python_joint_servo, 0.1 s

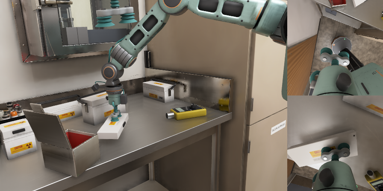R joints 112 8 -3 71 -1 -40 -9, 652 -333 56, 1 0 -100, 2 -100 0, 0. L joints 147 18 54 96 56 -53 129, 504 106 395, 1 -16 -99, -67 -74 11, 40. Torso joints 776. Camera 396 516 376, 16 -95 -26, -99 -15 -5
right.servo_j([1.953, 0.135, -0.060, 1.237, -0.010, -0.699, -0.158])
right.gripper.move(0.000)
left.servo_j([2.568, 0.306, 0.936, 1.679, 0.984, -0.930, 2.255])
left.gripper.move(0.040)
torso.move(0.776)

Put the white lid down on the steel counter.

right.servo_j([1.921, 0.142, -0.054, 1.224, -0.017, -0.680, -0.158])
left.servo_j([2.571, 0.312, 0.938, 1.687, 0.984, -0.928, 2.257])
